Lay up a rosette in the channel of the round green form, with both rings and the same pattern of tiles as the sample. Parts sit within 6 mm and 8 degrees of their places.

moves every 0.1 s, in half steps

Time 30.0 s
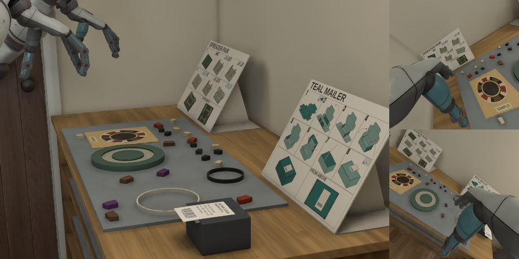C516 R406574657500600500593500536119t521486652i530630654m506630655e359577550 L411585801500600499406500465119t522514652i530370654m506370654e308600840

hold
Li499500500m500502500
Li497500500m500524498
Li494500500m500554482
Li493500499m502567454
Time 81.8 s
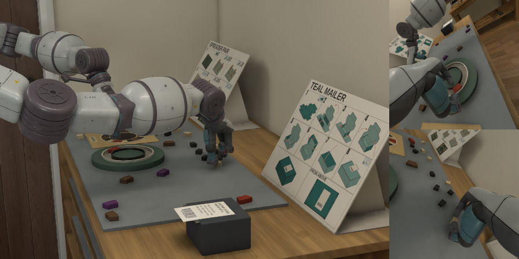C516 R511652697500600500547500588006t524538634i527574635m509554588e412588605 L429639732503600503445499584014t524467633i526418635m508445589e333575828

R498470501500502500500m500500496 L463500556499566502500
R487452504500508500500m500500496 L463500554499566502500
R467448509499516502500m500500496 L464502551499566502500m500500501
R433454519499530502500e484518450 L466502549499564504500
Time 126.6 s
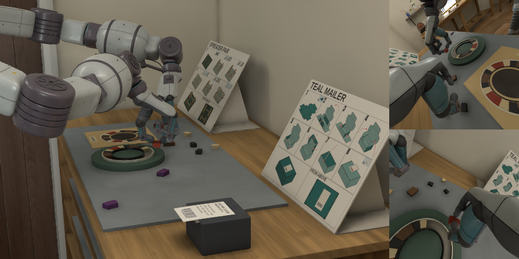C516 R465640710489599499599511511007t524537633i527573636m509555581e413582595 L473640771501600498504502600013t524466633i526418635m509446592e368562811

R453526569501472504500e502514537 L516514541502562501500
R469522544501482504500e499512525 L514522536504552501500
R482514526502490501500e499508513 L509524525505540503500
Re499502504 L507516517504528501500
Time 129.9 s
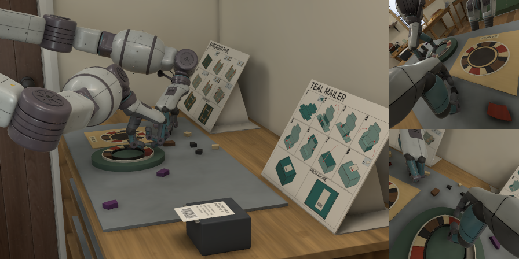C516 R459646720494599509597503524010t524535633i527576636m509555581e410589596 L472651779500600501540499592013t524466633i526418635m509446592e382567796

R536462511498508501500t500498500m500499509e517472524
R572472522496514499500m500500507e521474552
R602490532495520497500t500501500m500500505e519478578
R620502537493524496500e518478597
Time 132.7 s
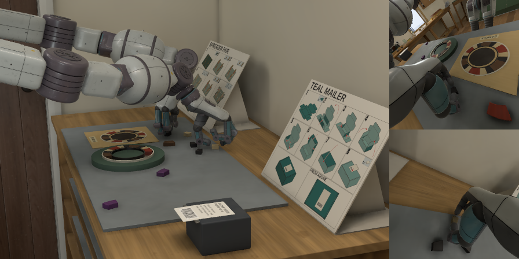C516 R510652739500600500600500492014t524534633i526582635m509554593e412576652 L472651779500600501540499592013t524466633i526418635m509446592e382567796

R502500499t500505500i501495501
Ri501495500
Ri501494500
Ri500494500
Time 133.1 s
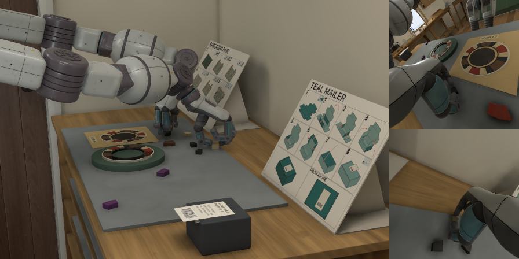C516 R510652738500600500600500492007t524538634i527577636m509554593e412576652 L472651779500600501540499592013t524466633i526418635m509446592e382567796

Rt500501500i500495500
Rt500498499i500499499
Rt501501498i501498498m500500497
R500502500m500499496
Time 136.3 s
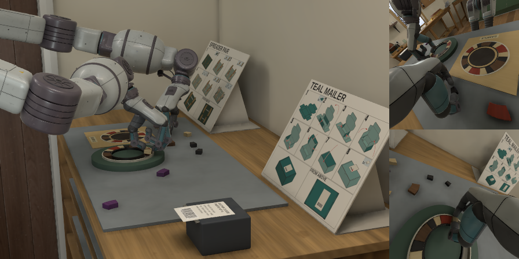C516 R460647713487599497598513484006t524537633i527574636m509555581e414583606 L472651779500600501540499592013t524466633i526418635m509446592e382567796

R497508503498496486500
R495506504499496482500
R497502503500498484500
hold
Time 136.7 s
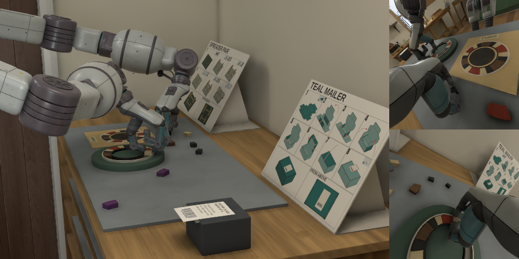C516 R460648714498600497599502486006t524537633i527574636m509555581e414584605 L472651779500600501540499592013t524466633i526418635m509446592e382567796

hold
hold
hold
R500502500t500502499i500497498 L500504500t500498500i500503500
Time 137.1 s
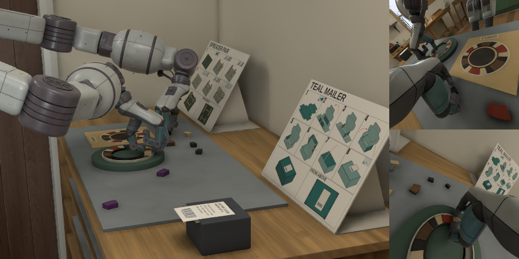C516 R460648714499600497599501486006t524537633i527574636m509555581e413584605 L472651779500600501540499592013t524466633i526418635m509446592e382567796

Rt500501500i500499500 L499504498498500501500t500495500i500505500
Rt500499500i500501500 L499504498i500505500
Li501505500
R500488500t500498500i500502500 Li501505500
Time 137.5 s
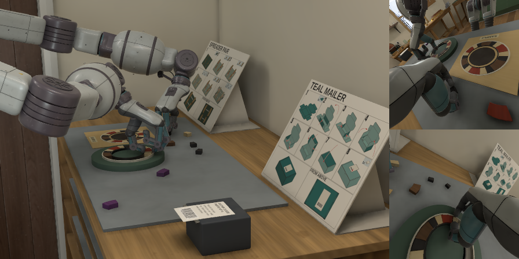C516 R460648714499600497599501486007t524537633i527575636m509555581e413584605 L472651779500600500540500592006t524461633i526423636m509446592e382567796

R500476500500498500500t500498500i500502500 Lt500503500i500501500
R509464504500490500500t500496500i499506500m500499504e511472493 Lt500501499i500502499m500500499
R521464507500480500500i499507500m500500507 Lt501499498i500502498m500501496
R541474512500462500500t500498500i499505499m500500508 Lt501496499i501504498
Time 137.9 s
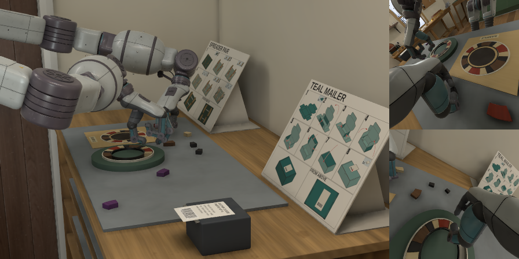C516 R462641715499600496600501496014t524533633i526581636m509554586e415580604 L472651779500600500540500592006t524463632i527425635m509446590e382567796

R554492516500446500500t500501500m500500507 L500498500m500500496
R565500517502436501500e507470471 L500484500m500500496
R567498517504434501500m500500503e507470473 L499466498m500500496
R569496516504432501500e507470481 L498450492500492500500i500504499m500500496
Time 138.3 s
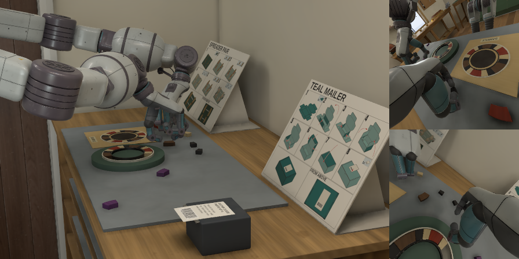C516 R475641718500600496592502538013t524534633i526582635m509554592e417574600 L472647778500600500540500592006t524462633i527425635m509447585e381566797

R565500517504432501500e507476494 L489448482500480500500m500500496
R567500519504434501500e508478508 L480454466502462499500
R567498519504436501500e511470524 L472460452502448499500m500499498
R562502516504440501500e510476535 L468478444500444500500
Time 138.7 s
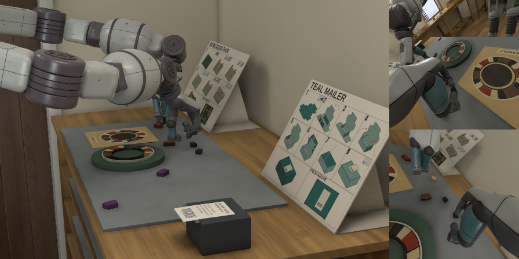C516 R488641722500600497566502575013t524534633i526582635m509554592e419568602 L468638771499600503513498599006t524463634i527426635m509446582e371561809

R558502515504446499500 L471490448500446500500
R551510513504452501500 L474500449500446500500
R547520514502456501500 L473504445500442500500e440486548
R540522510502464499500 L469502440499438498500e442478545
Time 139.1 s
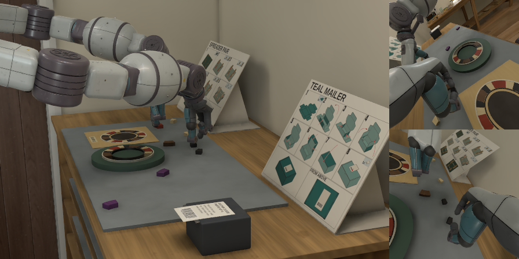C516 R498644724499600499538501592013t524534633i526582635m509554592e419570613 L463638760498600504475496597007t524463634i527426635m509446581e359559819

R525518508500474500500 L467498439501436498500
R514510505499486498500 L467496441501436498500
R504506501499494498500 L470498442500440500500
L470502444500444500500
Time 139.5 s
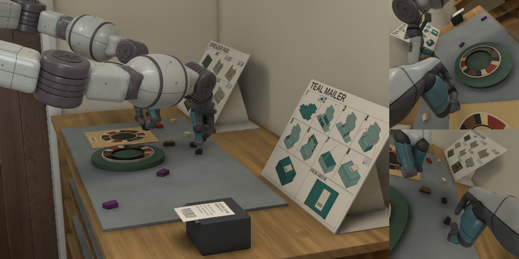C516 R500646725500600499529501596013t524534633i526582635m509554592e419572621 L456638749496600504437494577007t524463634i527426635m509445581e351554825

L475500447500446500500
L473502447501448502500
R501500502 L474500449501446502500
L471500448501444502500
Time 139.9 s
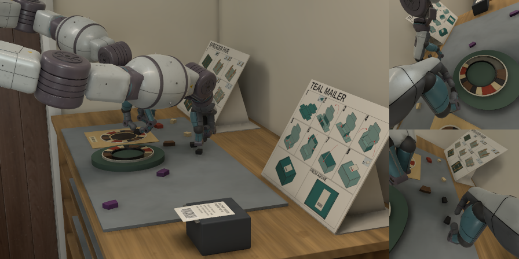C516 R500646725500600499530501596013t524534633i526582635m509554592e419572620 L451638739493600503413493549007t524463634i527426635m509445581e350553826

L472500443502440501500
L471500441502438501500
L470500438501436502500
L469500440501436502500
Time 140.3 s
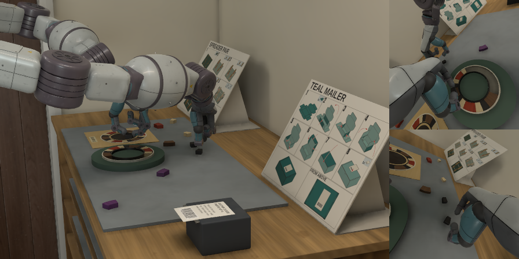C516 R500646725500600499530501596013t524534633i526582635m509554592e419572621 L445638727491600500401491509007t524463634i527426635m509445581e354558823

L468500438501436504500
L469500440501434504500e562532448
L469504440501434504500e566534438
L467512439501436504500e566542432
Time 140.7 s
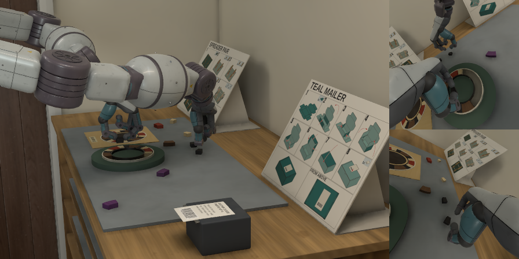C516 R500646725500600499530501596013t524534633i526582635m509554592e418572621 L438638715491599495407489465007t524463634i527426635m509445581e365565813

L470522442501440504500e561548429
L474528451501450504500
L480526466503462503500
L486520479503476503500
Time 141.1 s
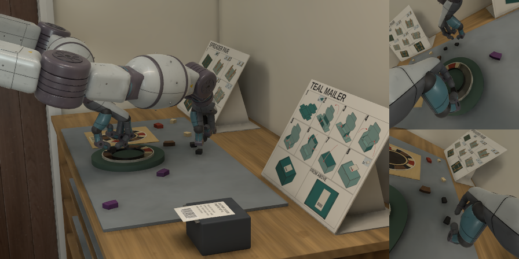C516 R501646725500600499530501596013t524534633i526582635m509554592e419572620 L434642706491599492423488437007t524463634i527426635m509445581e374574802

L490514488501486504500t500496498m500499499
L496506493501494502500
hold
L500502500
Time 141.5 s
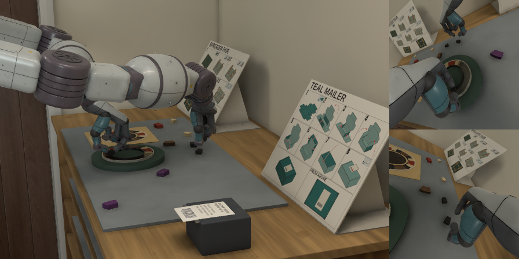C516 R500646725500600499530501596013t524534633i526582635m509554592e418572621 L433643705491599492426488434007t524463633i527426635m509445580e376576799

hold
hold
R498502501 L498504501495500495500
R494506502 L499508502489502491500
R492510502 L497512503492502492500
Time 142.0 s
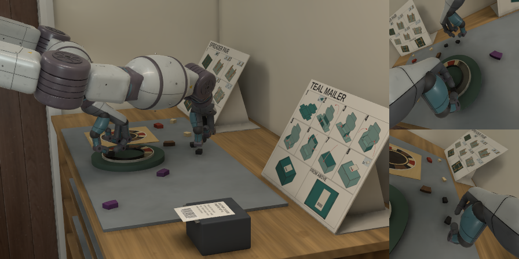C516 R500647725500600499530501596013t524534633i526582635m509554592e418572620 L433645705494599488425488435007t524463633i527426635m509445580e374577800

R493508504502500501500 L499512502
R495508504502502501500 L500508500
R496510501 L503506503500502500500
R494510502 L501506504503504495500
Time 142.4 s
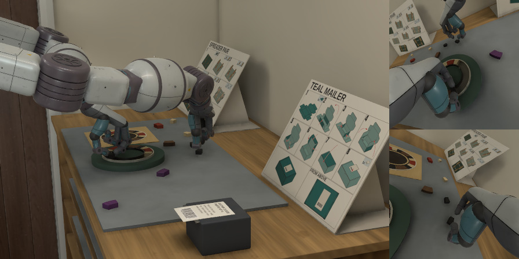C516 R499648726499600500530500595013t524534633i526582635m509554592e418574620 L433646705495599487424488436007t524463633i527426636m509445580e372578802

R494510502 L497506503508506490500
R495512504 L494506502511508487500e503496497
R497512503 L494506500511508487500
R498510501 L496504499508506492500
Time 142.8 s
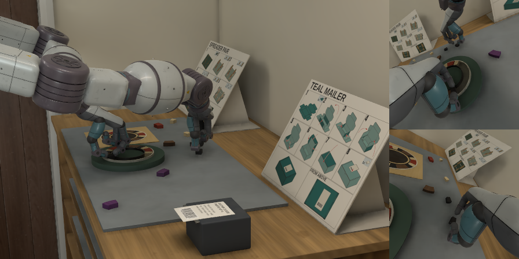C516 R498650727500600500530500595013t524534633i526582635m509554592e417575620 L432647706503600494421499439007t524463633i527426635m509445580e372578801

R498512499 L498504499503502497500
R498508501
hold
hold
R500500500
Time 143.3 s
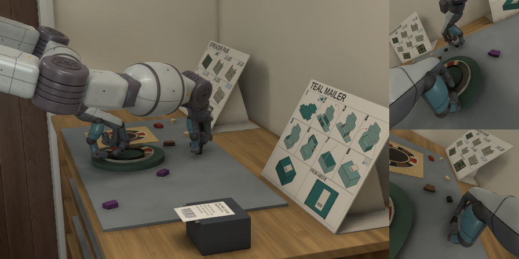C516 R497652727499600500530500595013t524534633i526582635m509554592e417576620 L432647706504600495420500440007t524463633i527426635m509445580e372578801

hold
R500502500500502500500t500502500i500497500 Lt500497499i500502499
Rt500504500i500495500 Lt500499500i500501500
R500504500499502498500 L500502500t500501500i500499500
Rt500503500i500495500
